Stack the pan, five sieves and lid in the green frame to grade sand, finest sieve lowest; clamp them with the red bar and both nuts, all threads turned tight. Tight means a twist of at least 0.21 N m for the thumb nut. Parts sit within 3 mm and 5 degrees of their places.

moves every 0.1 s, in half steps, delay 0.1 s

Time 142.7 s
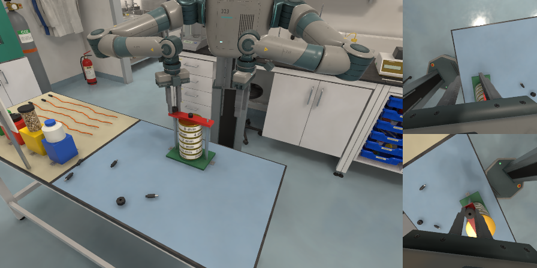C535 R473624470500600500594500535027e397563507 L541614452500600500455500411055e624558441

R500498503500646500500
R501498504500646500500
R501498504500646500500
R501498504500638500500e501516504
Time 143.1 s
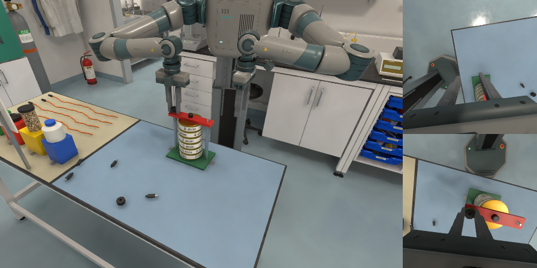C535 R473624470500600500589500454027e398566508 L541614452500600500455500411055e624558441

R501498504500600500500
R501498504500556500500
hold
hold
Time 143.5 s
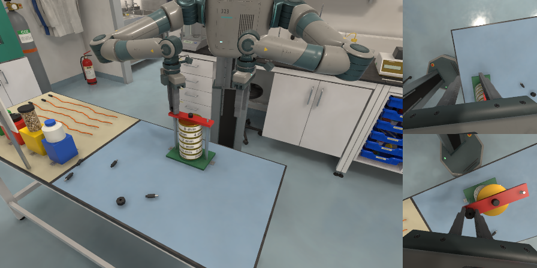C535 R473624470500600500553500415027e398568508 L541614452500600500455500411055e624558441

hold
hold
R501498504500452500513
R501498504500406500500
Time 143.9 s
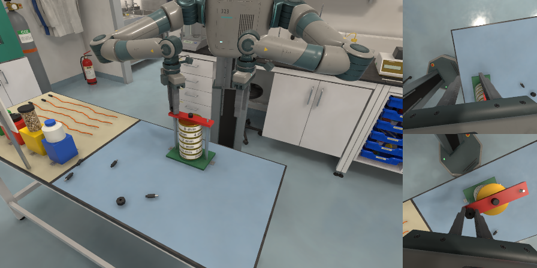C535 R473624470500600500552500415030e398569508 L541614452500600500455500411055e624558441

R501498501500370500500
R503498500500358500500
R503498500500356500500
R501498501500354500500
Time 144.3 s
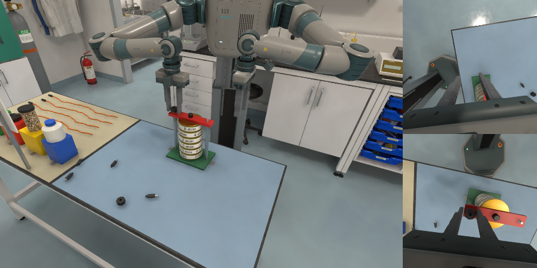C535 R473624470500600500595500469040e398567508 L541614452500600500455500411055e624558441

R501498501500354500500e497478494
R503498503500354500500
R501498501500354500500
R503498503500354500500
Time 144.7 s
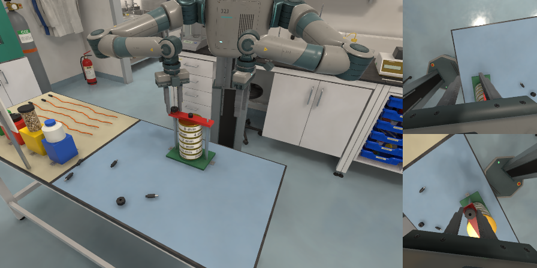C535 R473624470500600500586500550040e397563507 L541614452500600500455500411055e624558441

R501498501500354500500
R501498501500354500500
R501498501500354500500e497478494
R501498501500354500500
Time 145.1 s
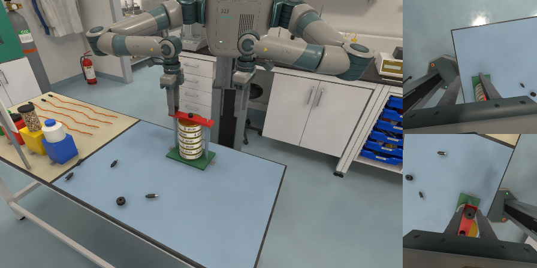C535 R473624470500600500520500598040e397561507 L541614452500600500455500411055e624558441

R503496500500356500500
R503498503500356500500
R503498503499354499500
R503498503499358499500
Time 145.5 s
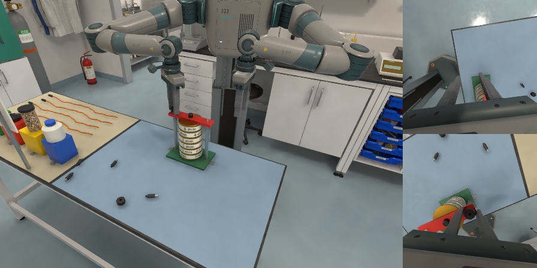C535 R473624470500600500441500581040e396557506 L541614452500600500455500411055e624558441

R501498501499382499500
R501498501500414500500
R501498501500450500500
hold
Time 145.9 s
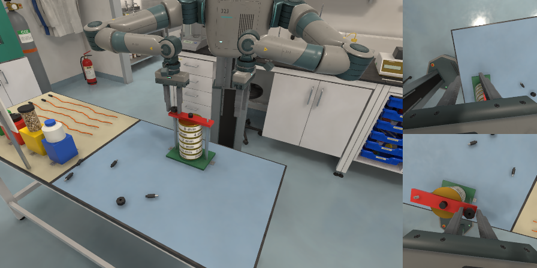C535 R473624470500600500404500529040e396555506 L541614452500600500455500411055e624558441

hold
R503498503500500500460
hold
hold
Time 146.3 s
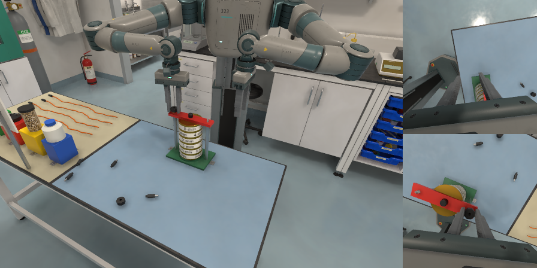C535 R473624470500600500403500523027e396555506 L541614452500600500455500411055e624558441

hold
R500498503499506501500
R500498503501542501500
R500498503501586501500e504506496
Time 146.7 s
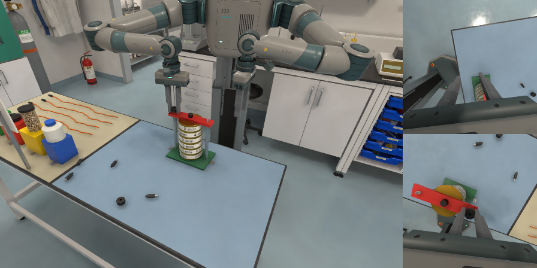C535 R473624470500600500403501525027e396555506 L541614452500600500455500411055e624558441

R500498503501622501500
R500498503501638501500
R500498503501644501500
R500498503501646501500
